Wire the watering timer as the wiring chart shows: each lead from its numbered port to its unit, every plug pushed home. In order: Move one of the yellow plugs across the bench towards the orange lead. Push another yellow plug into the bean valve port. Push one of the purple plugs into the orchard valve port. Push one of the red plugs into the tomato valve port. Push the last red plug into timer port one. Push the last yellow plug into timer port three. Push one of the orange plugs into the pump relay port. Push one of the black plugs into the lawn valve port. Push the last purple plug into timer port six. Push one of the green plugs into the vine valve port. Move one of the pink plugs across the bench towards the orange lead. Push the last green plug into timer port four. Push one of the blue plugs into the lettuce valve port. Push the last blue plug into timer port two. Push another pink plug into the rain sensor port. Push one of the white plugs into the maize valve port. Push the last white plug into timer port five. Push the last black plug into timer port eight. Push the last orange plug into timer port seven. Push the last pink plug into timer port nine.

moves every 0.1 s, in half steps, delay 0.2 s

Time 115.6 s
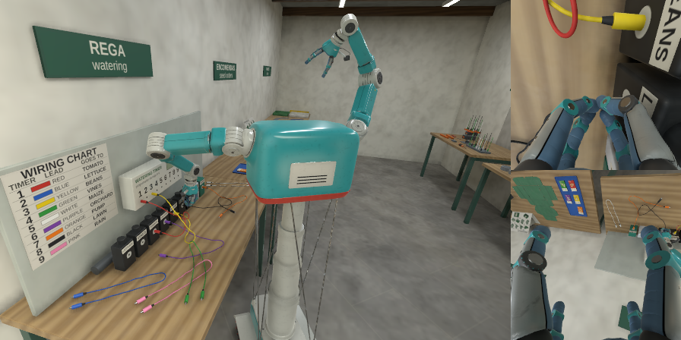C521 R576489587457577548415485449126t500427623i572500623m500572623r428500623e641503581 L416675557489599502417492445005t500509622i503500620m500491621r484500623e404576503

L487496501
L486496503501502503500
L486496503502502504500
L483496503
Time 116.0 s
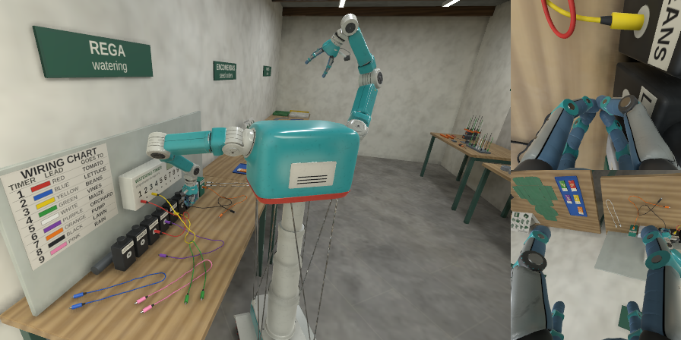C521 R576489587457577548415485449126t500427623i572500623m500572623r428500623e641503581 L416675557488599503416492446005t500509622i503500620m500491621r484500623e404576503

hold
hold
hold
L486496503
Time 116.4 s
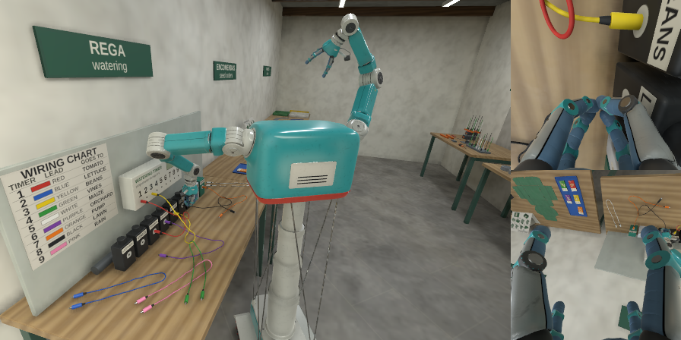C521 R576489587457577548415485449126t500427623i572500623m500572623r428500623e641503581 L416675557488599503416492446005t500509622i503500620m500491621r484500623e404576503

L489496502
hold
hold
L492496502
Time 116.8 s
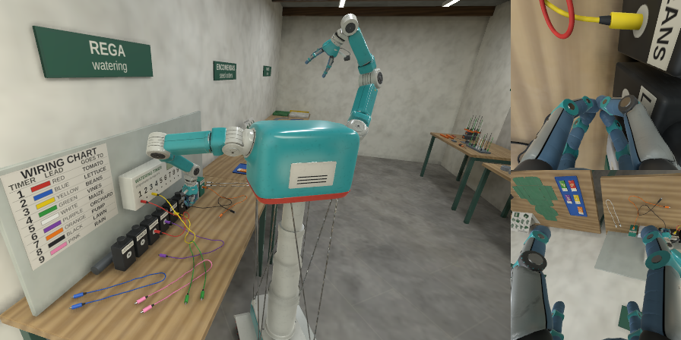C521 R576489587457577548415485449126t500427623i572500623m500572623r428500623e641503581 L416675557488599503416491446005t500509622i503500620m500491621r484500623e404576503

hold
hold
hold
L493496500
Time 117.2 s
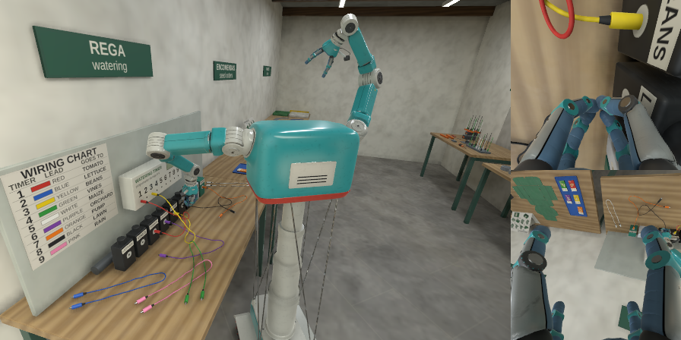C521 R576489587457577548415485449126t500427623i572500623m500572623r428500623e641503581 L416675557488599503416491447005t500509622i503500620m500491621r484500623e404576503

L496496499
L496494499
L499494502
L499496502
hold
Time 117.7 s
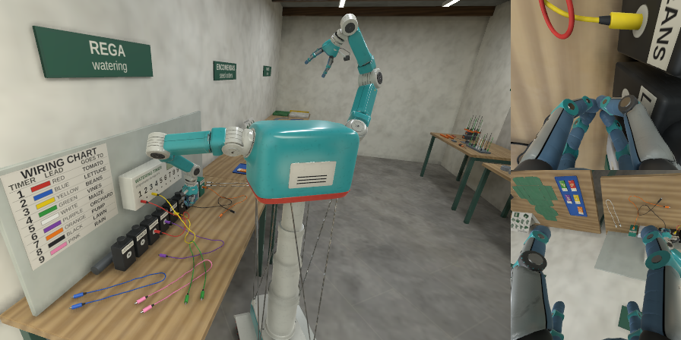C521 R575489587458577548415485449126t500427623i572500623m500572623r428500623e641503581 L416675557487599503416491447005t500509622i503500620m500491621r484500623e404576503

L500498500
L499498502
L496496502
L496498502
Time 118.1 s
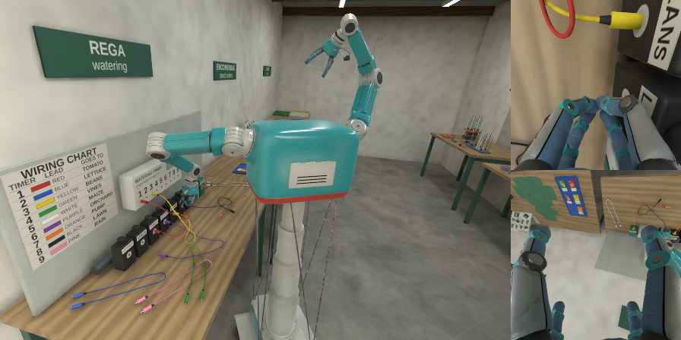C521 R575489587458577548415485449126t500427623i572500623m500572623r428500623e641503581 L416675557487599503416491446005t500509622i503500620m500491621r484500623e404577503

L493498503
hold
L494498501
L497498498
hold
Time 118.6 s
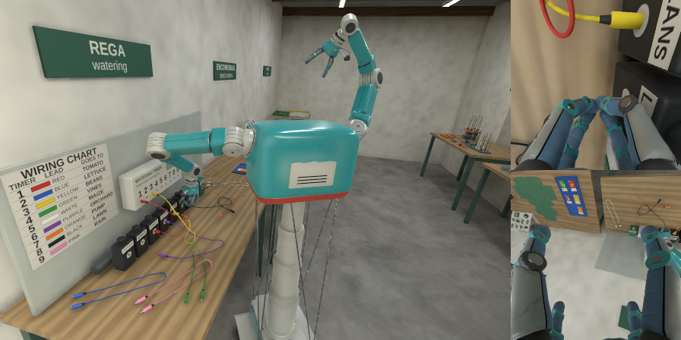C521 R576489587457577548415485449126t500427623i572500623m500572623r428500623e641503581 L416675557487599503416491446005t500509622i503500620m500491621r484500623e404577503

L498498496
L499496494
L497494493
L499494494
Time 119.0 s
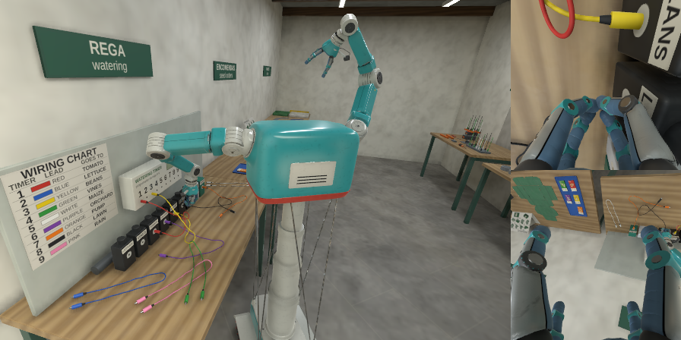C521 R575489587458577548415485449126t500427623i572500623m500572623r428500623e641503581 L416675557487599504416491447005t500509622i503500620m500491621r484500623e404576503

hold
L498496496
L494496498
L493498500
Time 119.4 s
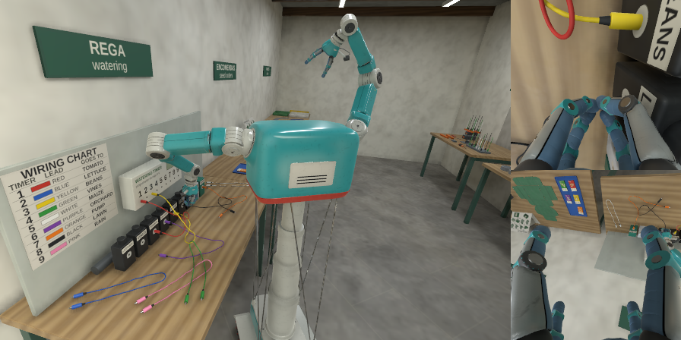C521 R575489587458577548415485449126t500427623i572500623m500572623r428500623e641503581 L416675557487599504416491447005t500509622i503500620m500491621r484500624e404576502

L491498499
L490496501
L491496499
L493494500
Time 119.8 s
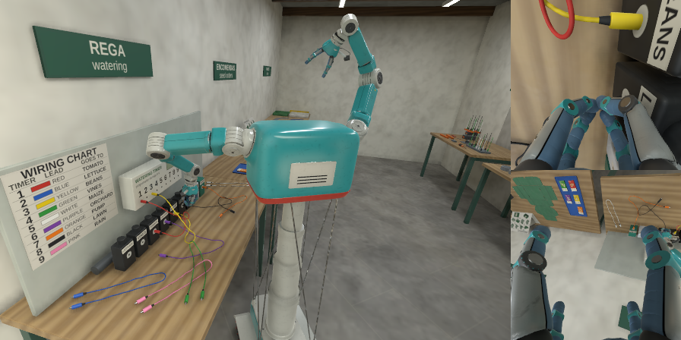C521 R576489587457577548415485449126t500427623i572500623m500572623r428500623e641503581 L416675557487599504416491447005t500509622i503500620m500491621r484500623e404576503

L494494501
hold
L499496502
L498494503
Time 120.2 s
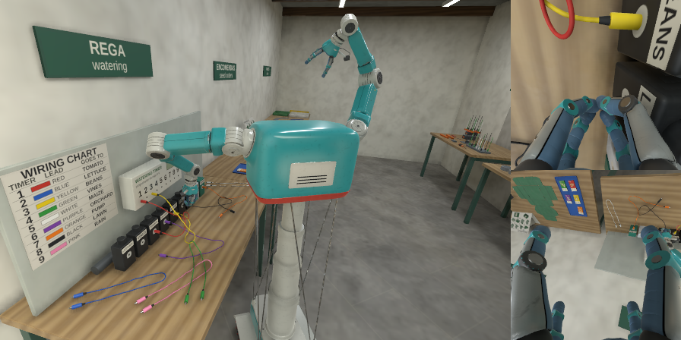C521 R575489587458577548415485449126t500427623i572500623m500572623r428500623e641503581 L416675557487599503416491447005t500509622i503500620m500491621r484500624e404576503

L499496504
L501498506
L499496504
L497496508
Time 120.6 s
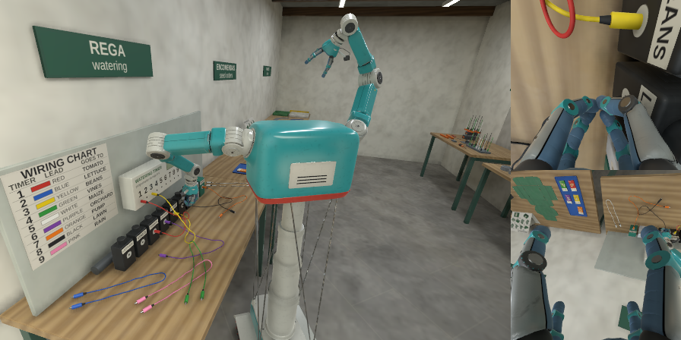C521 R575489587458577548415485449126t500427623i572500623m500572623r428500623e641503581 L416675557487599503416491446005t500509622i503500620m500491621r484500623e404577503

L496496507
hold
L494494506
hold
L492494504502502501500
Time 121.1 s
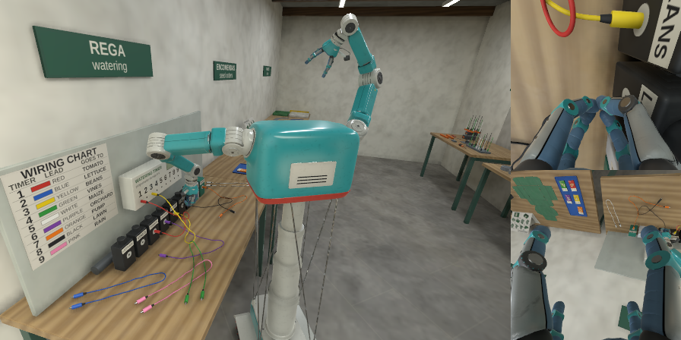C521 R575489587458577548415485449126t500427623i572500623m500572623r428500623e641503581 L416675557487599503416491446005t500509622i503500620m500490621r484500623e404577503

hold
hold
L494496506
L495500504
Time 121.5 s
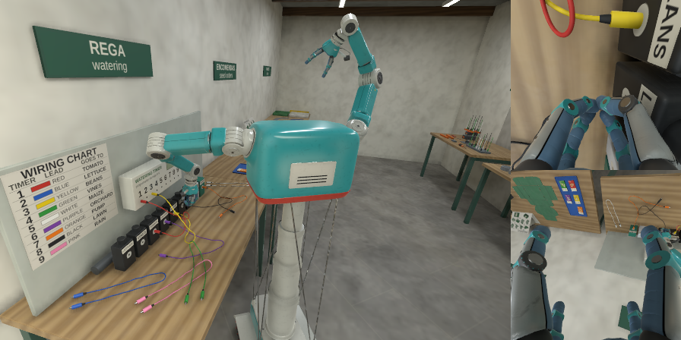C521 R576489587457577548415485449126t500427623i572500623m500572623r428500623e641503581 L416675557488599503416491446005t500509622i503500620m500490621r484500623e404577503

L497498505
L498498503
L499500502
L498502503
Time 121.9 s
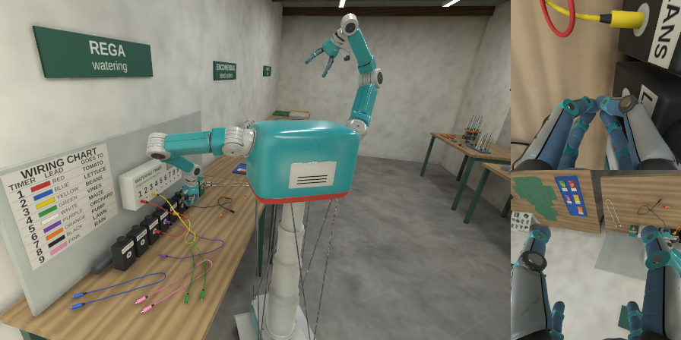C521 R576489587457577548415485449126t500427623i572500623m500572623r428500623e641503581 L416675557487599503416491446005t500509622i503500620m500490621r484500623e404577503

L500500500
hold
L498498499
L496498499t500480486i478500480m500527480r531500478
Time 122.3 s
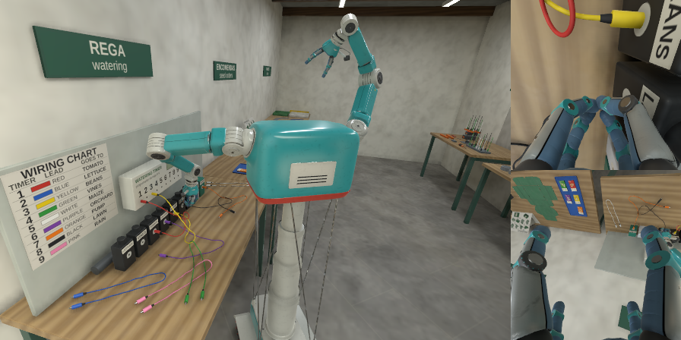C521 R575489587458577548415485449126t500427623i572500623m500572623r428500623e641503581 L416675557487599503416491446005t500509622i503500620m500490621r484500623e404577503

L494498501t500478484i475500477m500529477r533500475
hold
L493498500
L495498497
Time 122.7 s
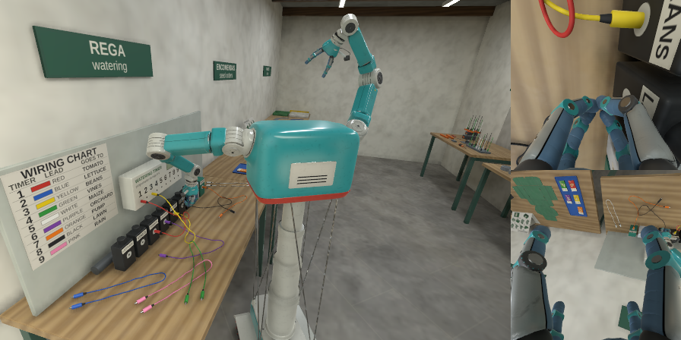C521 R576489587457577548415485449126t500427623i572500623m500572623r428500623e641503581 L416675557487599503416491447005t500509622i503500620m500490622r484500623e404577503

L494498494
L494498494
L497496491
L495496489
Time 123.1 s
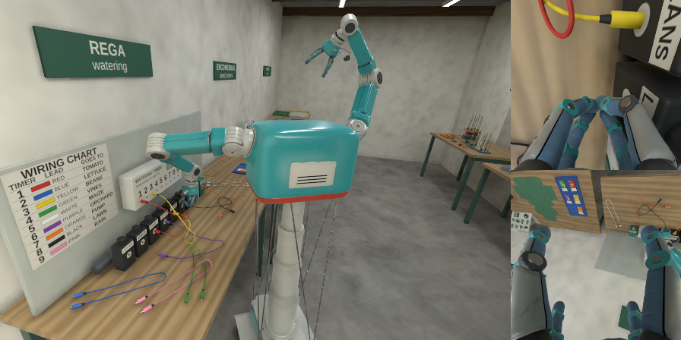C521 R575489587458577548415485449126t500427623i572500623m500572623r428500623e641503581 L416675557487599504416491447005t500509622i503500620m500490622r484500623e404577503

L495496489
L498496489
L497496493
L495498497
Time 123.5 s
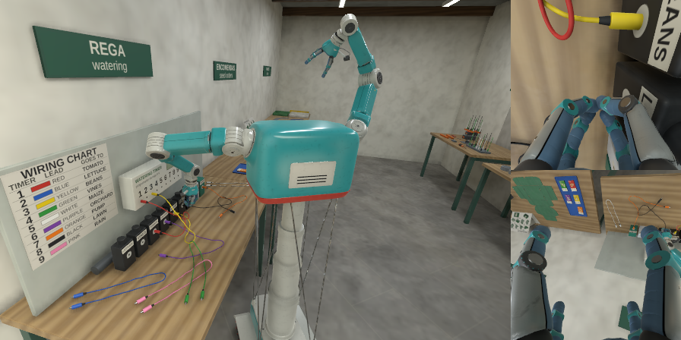C521 R575489587458577548415485449126t500427623i572500623m500572623r428500623e641503581 L416675556487599505415491447005t500509622i503500620m500490622r484500624e404576502

hold
L492498497
L491498499
L491496496
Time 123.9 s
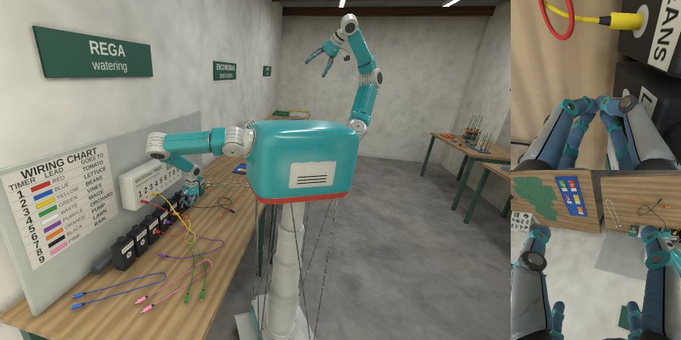C521 R576489587457577548415485449126t500427623i572500623m500572623r428500623e641503581 L416675556487599504415491447005t500509622i503500620m500490622r484500623e404576502

L492494495
L493494493
L494494494
L494496498
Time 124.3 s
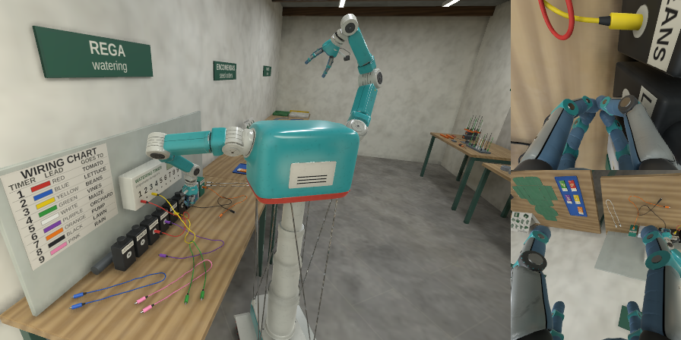C521 R575489587458577548415485449126t500427623i572500623m500572623r428500623e641503581 L416675556488599504415492447005t500509622i503500620m500490622r484500624e404576502

hold
L491496499
hold
L488496500
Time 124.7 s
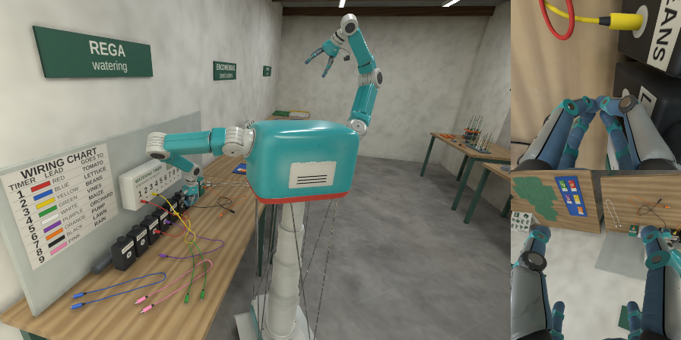C521 R576489587457577548415485449126t500427623i572500623m500572623r428500623e641503581 L416675556488599504416492447005t500509622i503500620m500490622r484500623e404576502

L491494499
L494492498
L494492498
L496492499
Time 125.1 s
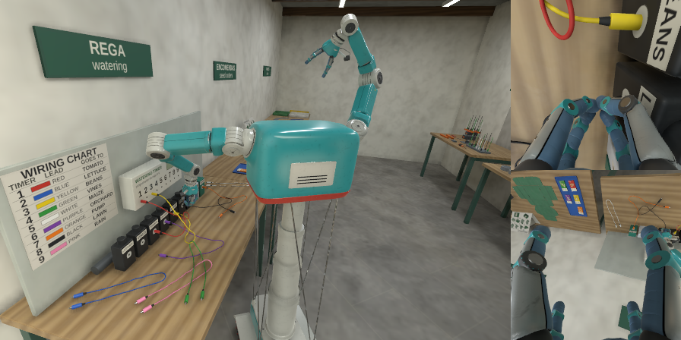C521 R575489587458577548415485449126t500427623i572500623m500572623r428500623e641503581 L416675556488599504416491447005t500509622i503500620m500490622r484500624e404576502

hold
L496494499
L494496501
hold
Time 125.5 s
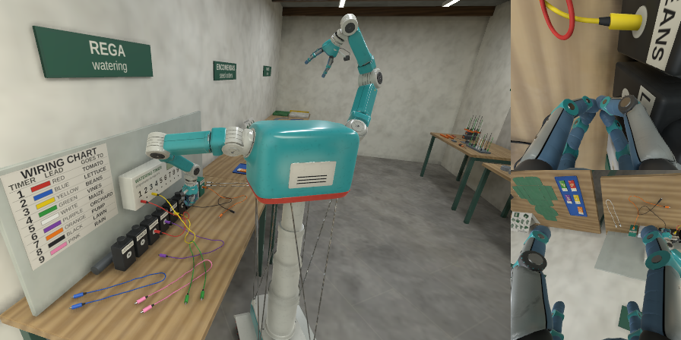C521 R575489587458577548415485449126t500427623i572500623m500572623r428500623e641503581 L416675556488599504416491447005t500509622i503500620m500490622r484500624e404576502

L492494502
L493494503
L497492505
hold
L498492506
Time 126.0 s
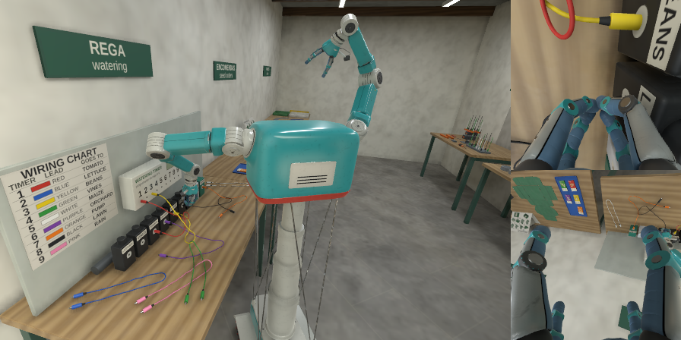C521 R575489587458577548415485449126t500427623i572500623m500572623r428500623e641503581 L416675557488599503416491447005t500509622i503500620m500490622r484500624e404576503

L500494507
L499494509
L497492505
L495492504
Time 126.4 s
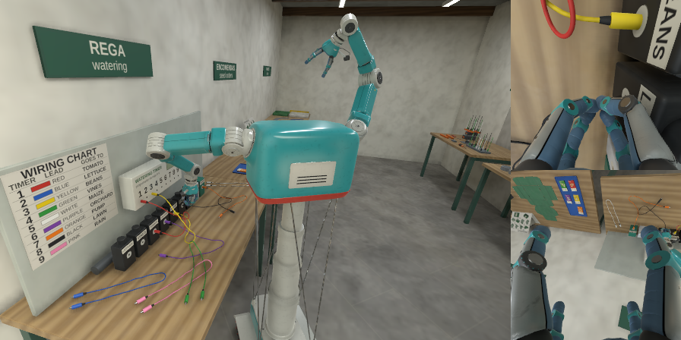C521 R575489587458577548415485449126t500427623i572500623m500572623r428500623e641503581 L416675557487599503416491446005t500509622i503500620m500490622r484500624e404577503

L493494503
L492494504
L491494503
L494496506
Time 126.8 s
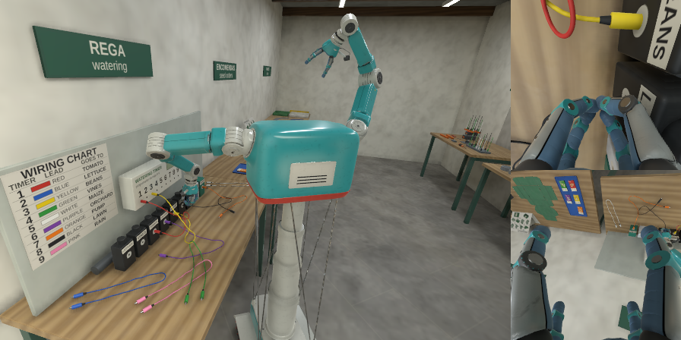C521 R576489587457577548415485449126t500427623i572500623m500572623r428500623e641503581 L416675557488599503416491446005t500509622i503500620m500490622r484500624e404576503

L497496508
L496496509
L499498509
L498496506
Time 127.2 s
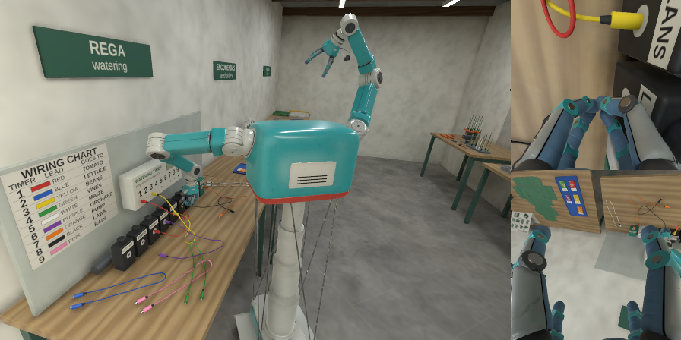C521 R575489587458577548415485449126t500427623i572500623m500572623r428500623e641503581 L416675557487599503416491446005t500509622i503500620m500490622r484500624e404577503

L496496502
L495494504
L493494503
hold
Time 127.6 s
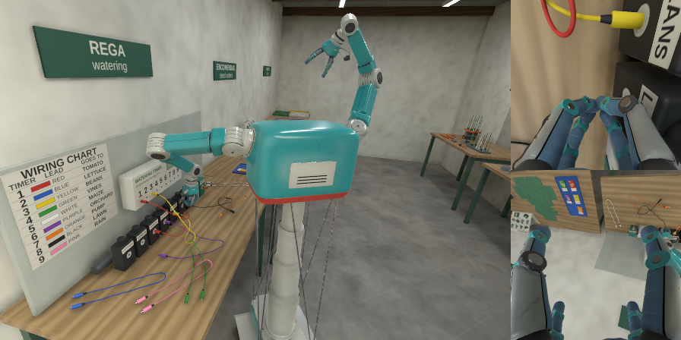C521 R575489587458577548415485449126t500427623i572500623m500572623r428500623e641503581 L416675557487599503416491446005t500509622i503500620m500490622r484500623e404577503

L492496504
hold
hold
hold
L493494503500502500500
